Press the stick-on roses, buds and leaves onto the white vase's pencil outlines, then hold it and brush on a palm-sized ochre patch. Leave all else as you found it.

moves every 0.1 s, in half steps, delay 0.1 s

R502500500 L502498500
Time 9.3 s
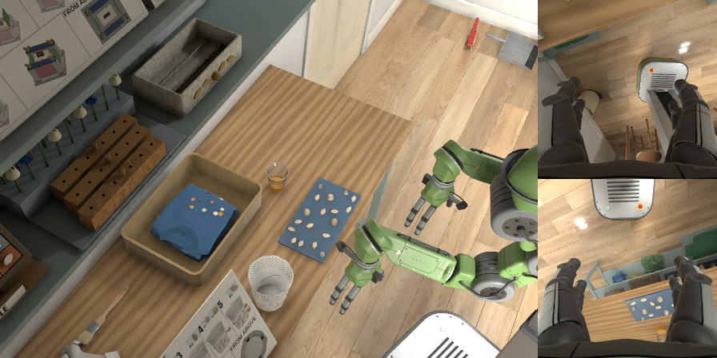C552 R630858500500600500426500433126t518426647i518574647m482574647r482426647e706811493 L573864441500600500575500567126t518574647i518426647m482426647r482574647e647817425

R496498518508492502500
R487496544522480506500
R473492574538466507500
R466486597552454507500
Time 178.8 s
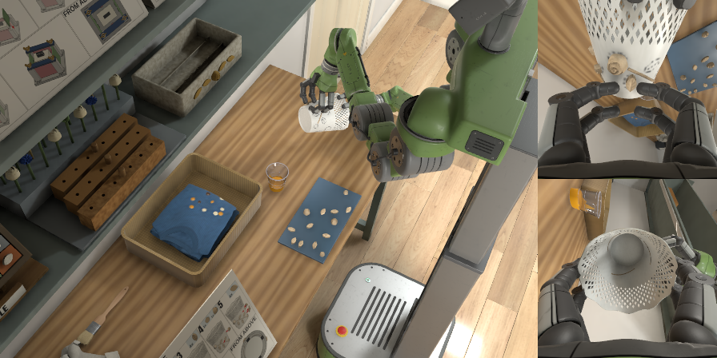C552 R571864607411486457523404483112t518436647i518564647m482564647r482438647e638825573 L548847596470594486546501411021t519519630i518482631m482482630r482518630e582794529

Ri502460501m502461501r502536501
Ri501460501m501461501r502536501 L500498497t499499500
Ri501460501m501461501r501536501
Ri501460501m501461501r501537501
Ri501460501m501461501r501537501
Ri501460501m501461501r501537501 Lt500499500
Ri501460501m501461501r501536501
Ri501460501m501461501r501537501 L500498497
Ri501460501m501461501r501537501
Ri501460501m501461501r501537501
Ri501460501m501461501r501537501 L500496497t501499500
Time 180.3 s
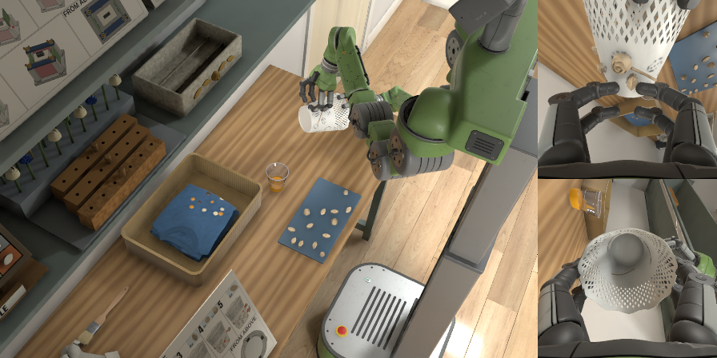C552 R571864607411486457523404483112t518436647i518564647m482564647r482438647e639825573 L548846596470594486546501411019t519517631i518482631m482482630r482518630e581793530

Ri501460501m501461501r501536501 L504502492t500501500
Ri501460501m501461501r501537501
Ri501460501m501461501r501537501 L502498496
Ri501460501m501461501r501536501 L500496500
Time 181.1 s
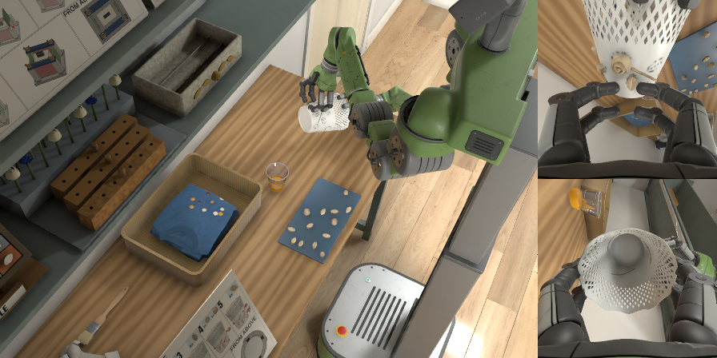C552 R571864607411486457523404483112t518436647i518564647m482564647r482438647e638825573 L548847596470594486546501411020t519518631i518482631m482482630r482518630e581793530

Ri501460501m501461501r501536501
Ri501460501m501461501r501536501
Ri501460501m501461501r501537501
Ri501460501m501461501r501537501
Ri501460501m501461501r501537501
Ri501460501m501461501r501536501 L502496496
Ri501460501m501461501r501536501 L504492492
Ri501460501m501461501r501537501 L507490484
Ri501460501m501461501r501537501 L512490471
Ri501460501m501461501r501537501 L511494470
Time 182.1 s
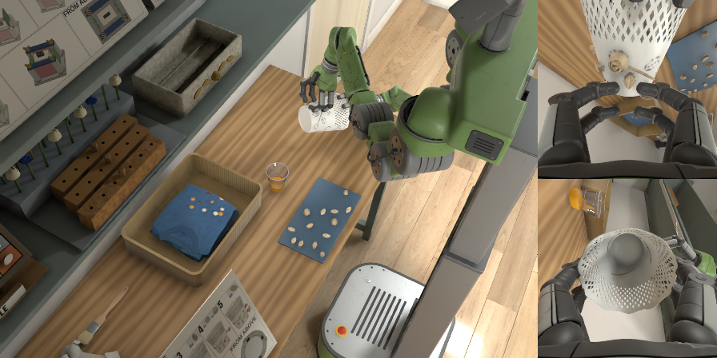C552 R571864607411486457523404483112t518436647i518564647m482564647r482438647e638825573 L548846595470594486546501411020t519518631i518482631m482482630r482518630e582794528

Ri501460501m501461501r501537501 L507500481
Ri501460501m501461501r501537501 L502506493
Ri501460501m501461501r501537501 L502508499
Ri501460501m501461501r501537501 L502508499
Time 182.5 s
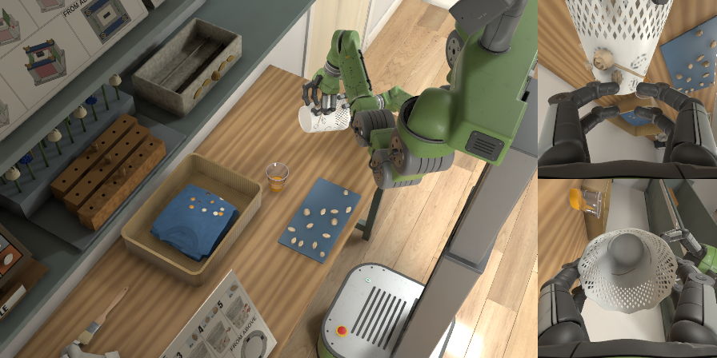C552 R571864606411486457523404483112t518435647i518564647m482564647r482438647e638825573 L549846592470594486546501411020t519518631i518483631m482482630r482518630e583796525

Ri501460501m501461501r501537501 Li500499500
Ri501460501m501461501r501537501 L502498496
Ri501460501m501461501r501537501 L502490496i500498501
Ri501460501m501461501r501537501 L498490501
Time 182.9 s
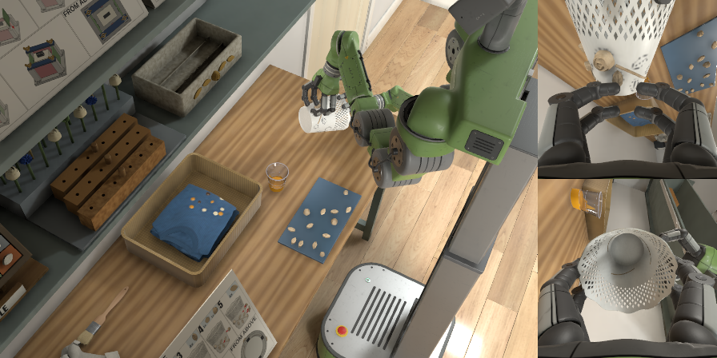C552 R571864607411486457523404483112t518435647i518564647m482564647r482438647e639825573 L549846592470594486546501411020t519518631i518483630m482482630r482518630e583796525

Ri501460501m501461501r501537501 L496494511
Ri501460501m501461501r501537501 L496502514
Ri501460501m501461501r501537501 L499508508
Ri501460501m501461501r501537501 L500508500
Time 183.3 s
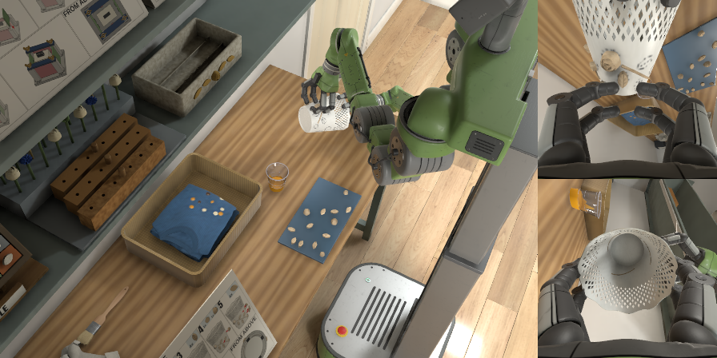C552 R571864606411486457523404483112t518436647i518564647m482564647r482438647e638825573 L549846594470594485546501411021t519518631i518482631m482482630r482518630e582794528

Ri501460501m501461501r501537501 L502504496500502500500
Ri501460501m501461501r501537501
Ri501460501m501461501r501537501 L502498496500500500500
Ri501460501m501461501r501537501
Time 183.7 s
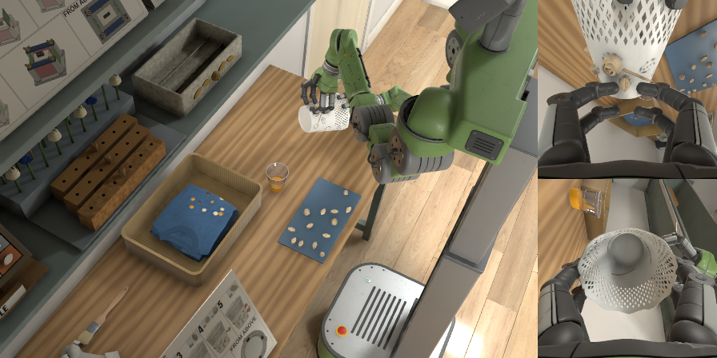C552 R571864607411486457523404483112t518436647i518564647m482564647r482438647e638825573 L549847594470594485546501411021t519518631i518482631m482482630r482518630e582795528

Ri501460501m501461501r501537501
Ri501460501m501461501r501537501
Ri501460501m501461501r501537501 L500498494
Ri501460501m501461501r501537501 L502496490
Ri501460501m501461501r501537501 L504494489
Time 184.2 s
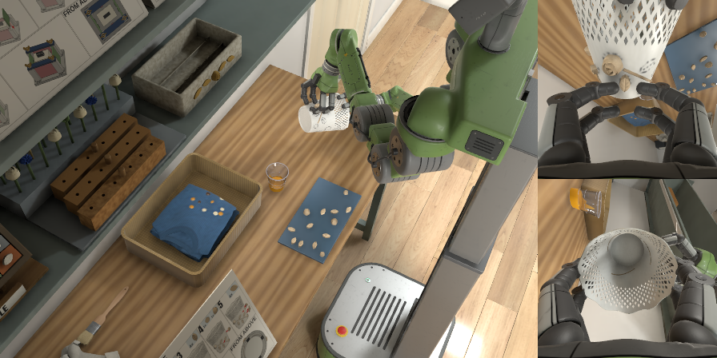C552 R571864607411486457523404483112t518436647i518564647m482564647r482438647e638825573 L549847594470594485546500411021t519518631i518482631m482482630r482518630e582795527

Ri501460501m501461501r501537501
Ri501460501m501461501r501537501
Ri501460501m501461501r501537501
Ri501460501m501461501r501537501
Ri501460501m501461501r501537501
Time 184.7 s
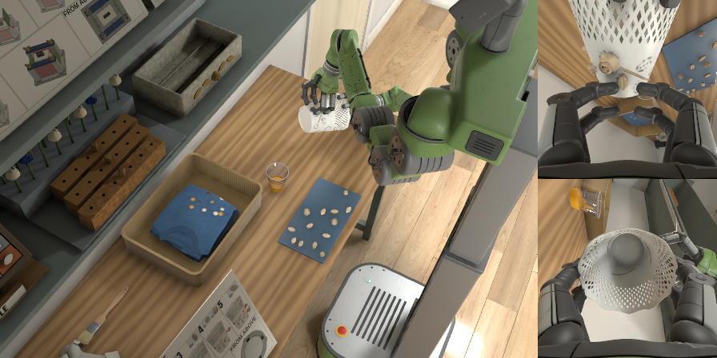C552 R571864607411486457523404483112t518436647i518564647m482564647r482438647e638825573 L549847594470594485546500411021t519518631i518482631m482482630r482518630e582795527

Ri501460501m501461501r501537501
Ri501460501m501461501r501537501
Ri501460501m501461501r501537501
Ri501460501m501461501r501537501 L500496497
Ri501460501m501461501r501537501 L498492501
Ri501460501m501461501r501537501 L495490510
Ri501460501m501461501r501537501 L487490522
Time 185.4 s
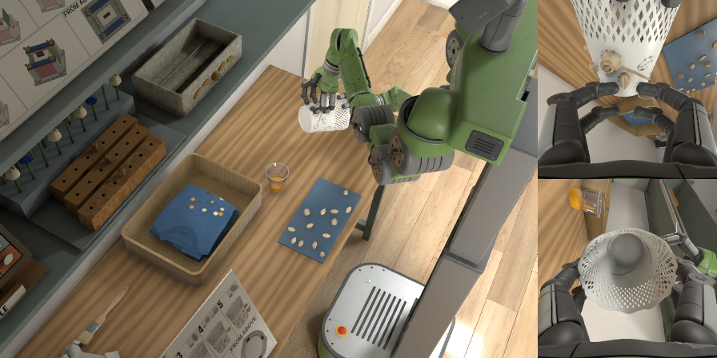C552 R571864606411486457523404483112t518436647i518564647m482564647r482438647e638825573 L548845595470594485546501411021t519518631i518482631m482482630r482518630e582794528

Ri501460501m501461501r501537501 L486494520
Ri501460501m501461501r501537501 L492500512
Ri501460501m501461501r501537501 L500506500
Ri501460501m501461501r501537501 L502506496
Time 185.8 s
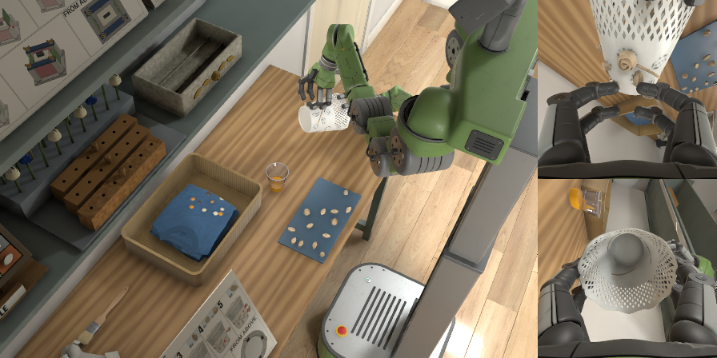C552 R571864607411486457523404483112t518436647i518564647m482564647r482438647e638825573 L546846598470594485546500411021t519518631i518482631m482482630r482518630e581791531

Ri501460501m501461501r501537501 L500506494
Ri501460501m501461501r501537501
Ri501460501m501461501r501537501 L502498496
Ri501460501m501461501r501537501 L502492496t499500501
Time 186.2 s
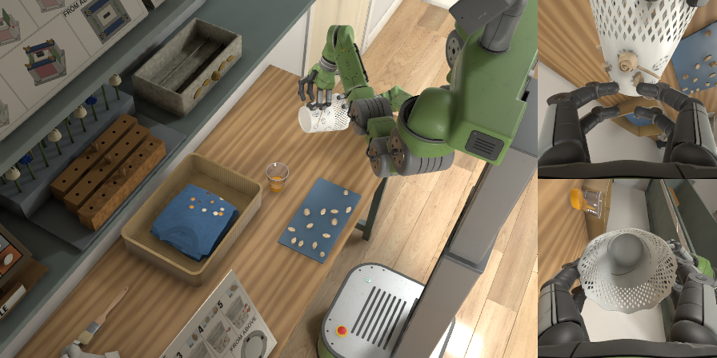C552 R571864607411486457523404483112t518435647i518564647m482564647r482438647e639825573 L546846598470594485546500411021t519518630i518482631m482482630r482518630e581791531

Ri501460501m501461501r501537501 L505490490
Ri501460501m501461501r501537501e498498504 L510494484e505516490
Ri501460501m501461501r501537501 L511500482
Ri501460501m501461501r501537501 L508508488
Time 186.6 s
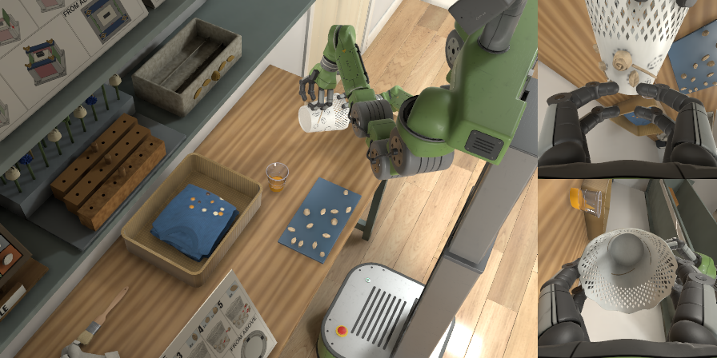C552 R571864607411486457523404483112t518436647i518564647m482564647r482438647e638825573 L548845596470594485546501411021t518518631i518482631m482482630r482518630e582794529

Ri501460501m501461501r501537501 L503508495
Ri501460501m501461501r501537501
Ri501460501m501461501r501537501
Ri501460501m501461501r501537501
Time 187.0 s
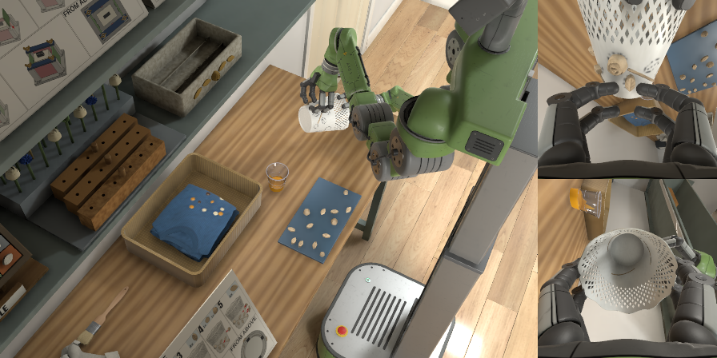C552 R571864607411486457523404483112t518436647i518564647m482564647r482438647e638825573 L548847596470594485546500411021t518518631i518482631m482482630r482518630e582794529

Ri501460501m501461501r501537501
Ri501460501m501461501r501537501
Ri501460501m501461501r501537501
Ri501460501m501461501r501537501 L500498500
Ri501460501m501461501r501537501 L498498501
Ri501460501m501461501r501537501 L497498503
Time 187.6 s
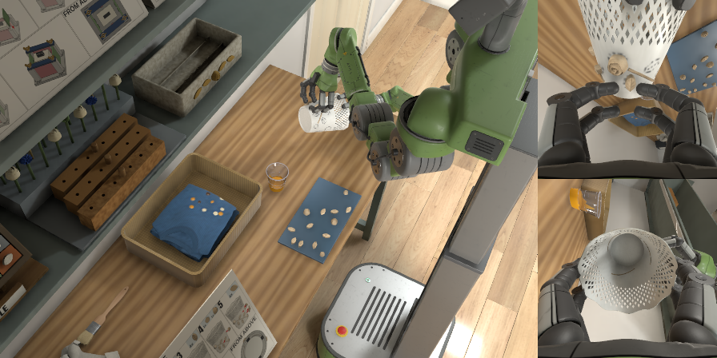C552 R571864606411486457523404483112t518436647i518564647m482564647r482438647e638825573 L548847596470594485546501411021t518518631i518482631m482482630r482518630e582794529

Ri501460501m501461501r501537501
Ri501460501m501461501r501537501
hold
Lt501499499
hold
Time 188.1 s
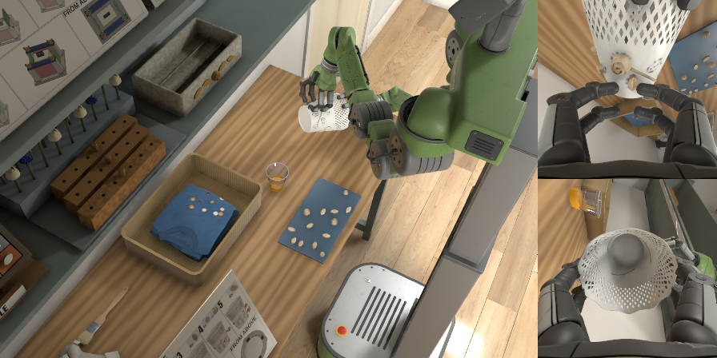C552 R571864607411486457523404483112t518436647i518564647m482564647r482438647e639825573 L548847596470594485546500411021t519518631i518482631m482482630r482518630e581794530

hold
L502498499
L500496500
hold
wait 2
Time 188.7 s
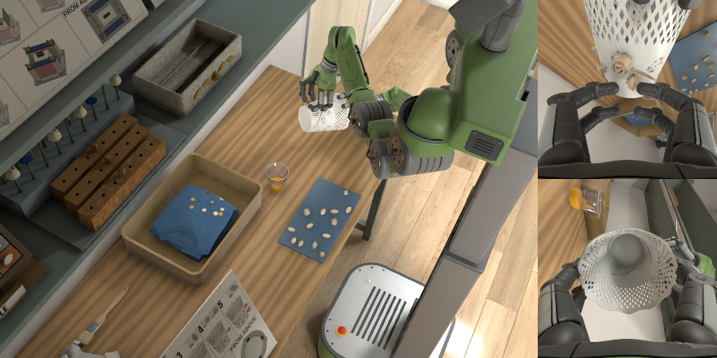C552 R571864607411486457523404484112t518436647i518564647m482564647r482438647e638825573 L547846597470594485546501411021t519518630i518482631m482482630r482518630e581793530

hold
L502500493
L504500492
L504500492
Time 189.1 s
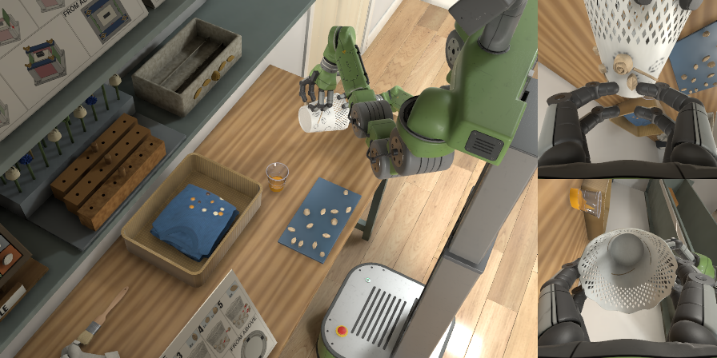C552 R571864607411486457523404483112t518436647i518564647m482564647r482438647e638825573 L548847597470594485546500411020t519518630i518482631m482482630r482518630e581794530

hold
L502498499
L498496501
hold
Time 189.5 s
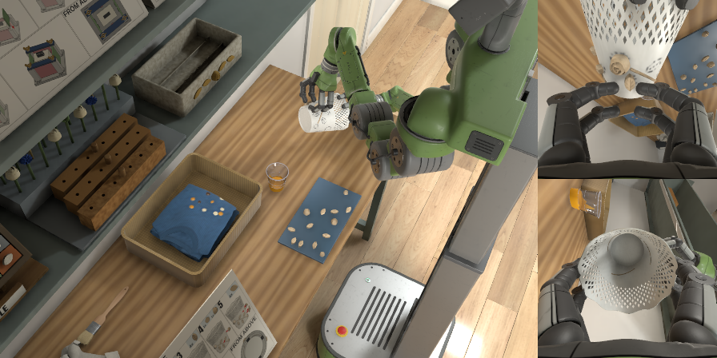C552 R571864607411486457523404483112t518436647i518564647m482564647r482438647e638825573 L548847596470594485546501411020t519518630i518482631m482482630r482518630e581794530

hold
L502500496
hold
hold
hold
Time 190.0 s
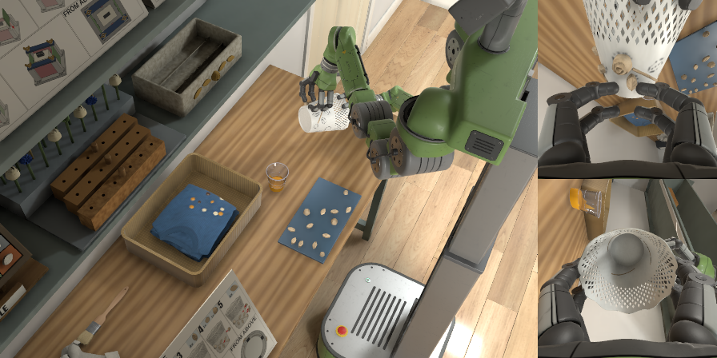C552 R571864607411486457523404483112t518436647i518564647m482564647r482438647e638825573 L548847597470594485546501411020t519518630i518482631m482482630r482518630e581794530

L502492496
L503486495
L506490492501494502500
L508500491503490503500
L508506491501492502500
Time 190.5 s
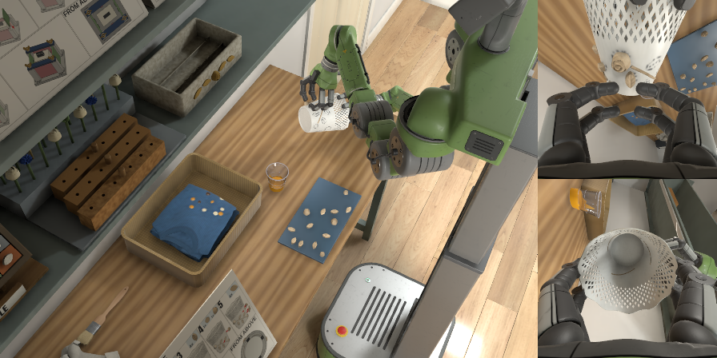C552 R571864607411486457523404483112t518436647i518564647m482564647r482438647e638825573 L548845596470594485547501412020t519518630i518482631m482482630r482518630e582793530

L503506495
L502504496
hold
hold
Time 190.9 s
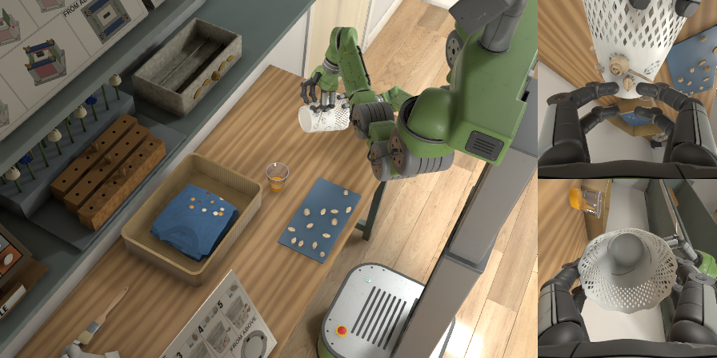C552 R571864607411486457523404483112t518436647i518564647m482564647r482438647e638825573 L549847596470594484550502414020t519518630i518482631m482482630r482518630e582794529

hold
Lt500498500i500503500m500502500r500497500
Lt500496500i500505500m500505500r500495500
Li500505500
L500498497t500496500i500505500m500505500r500495500
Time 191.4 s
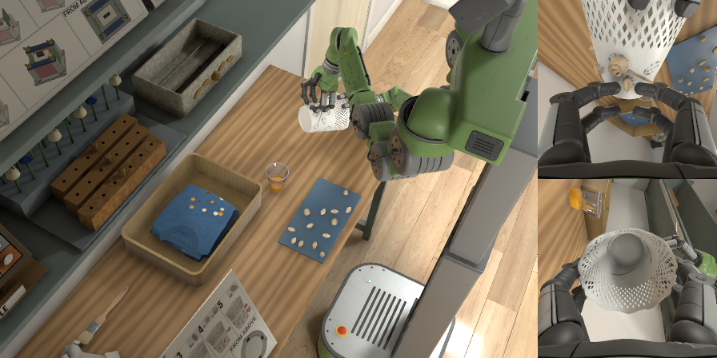C552 R571864607411486457523404483112t518436647i518564647m482564647r482438647e638825573 L549847596470594485550502413013t519514630i518485631m482486630r482514630e582794529

Li500505500m500505500r500495500
Lt500497500i500505500m500505500r500495500
Lt500502500i500501500m500505500r500495500
Li500500499m500505500r500495500
